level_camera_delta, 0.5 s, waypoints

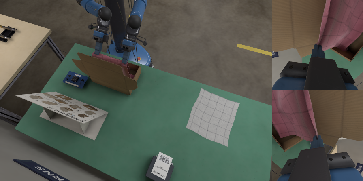R -279 816 648, -30 66 -69, -26 -75 -61, 2. L -110 816 576, -30 66 -69, 26 75 60, 3. Base. Camera 1850, -5 90 43, 100 5 0

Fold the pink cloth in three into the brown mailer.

R475567444515500493498 L477567444516500494501 B500500500
